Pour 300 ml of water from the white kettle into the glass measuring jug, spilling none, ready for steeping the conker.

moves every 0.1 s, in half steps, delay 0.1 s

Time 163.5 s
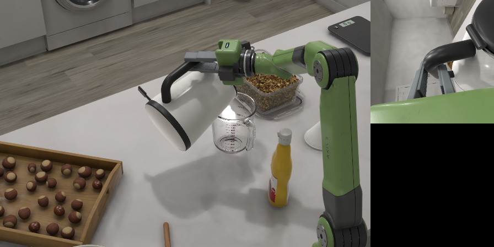C539 R495705560405515529521596516022

R509490507493500509500
R507492503495500507500
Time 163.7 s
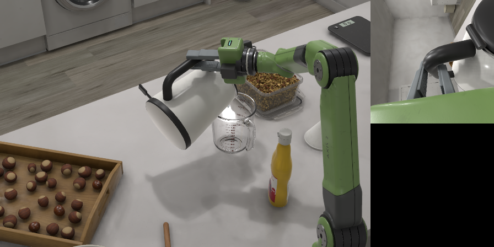C539 R496705561405514528518597515022

R505492503497500507500
R503492504497502507500
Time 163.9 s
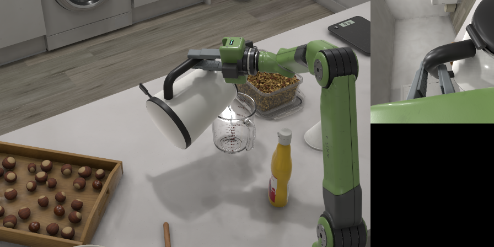C539 R497704561405513528517598513022

R503492504497500507500
R502492502495500505500
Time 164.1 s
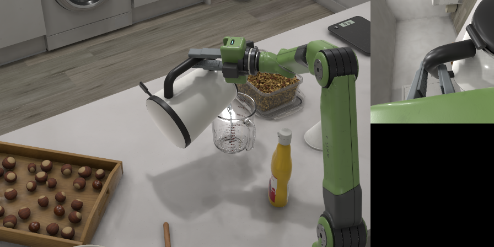C539 R497704562405512529516598513022

R504492501495500505500
R504492501
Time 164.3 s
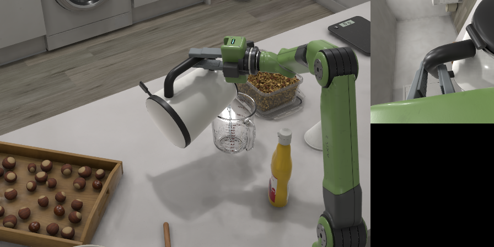C539 R497704562405511528515598512022

R505492503497500507500
hold
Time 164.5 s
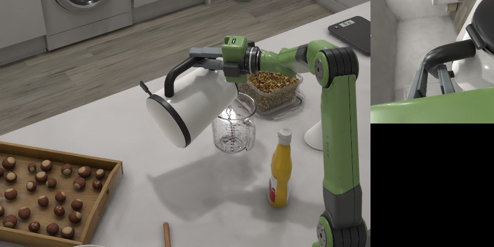C539 R498704562405511528515598511022

R503494504497500507500
R504492501
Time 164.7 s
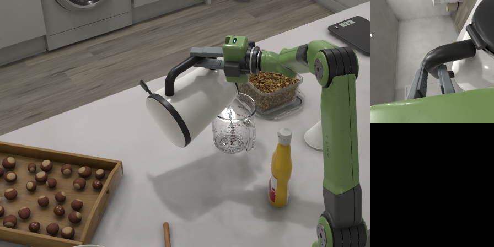C539 R498704562405510528513599511022

R505492503495500507500
hold
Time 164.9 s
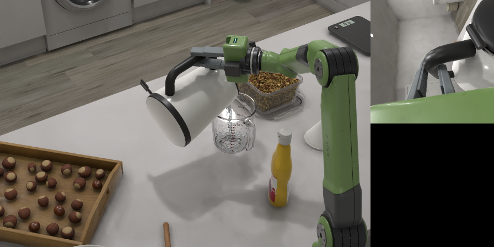C539 R498703562404509528513599510022

R503494504
R502494502497500505500
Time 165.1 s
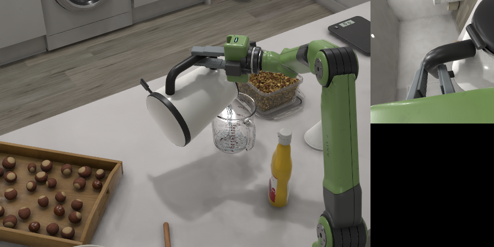C539 R499703563404509528512599509022

hold
hold
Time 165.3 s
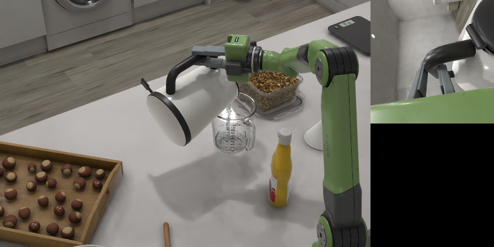C539 R499703563404508528511599509022

hold
hold
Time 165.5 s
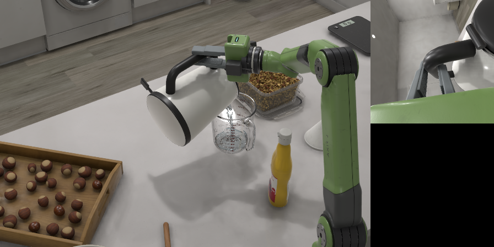C539 R499703563404508528511599509022

hold
hold
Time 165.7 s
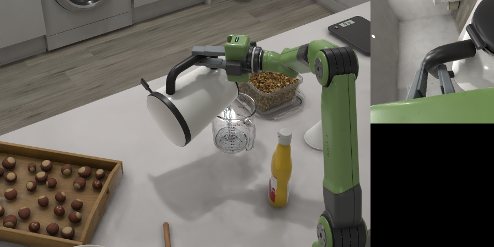C539 R499703563404508528511599509022

hold
hold
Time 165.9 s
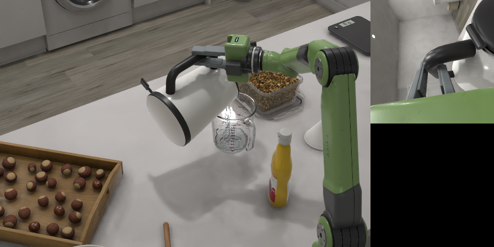C539 R499703563404508528511599509022

R504492501497500507500
R507490505495500509500
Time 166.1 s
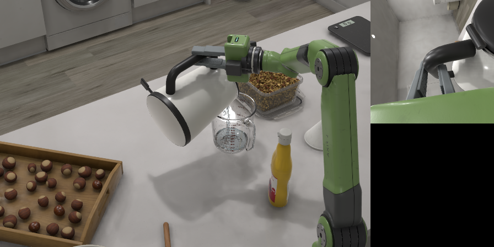C539 R499703563404508528511599509022

R509490509493500509500
R509490509493500509500
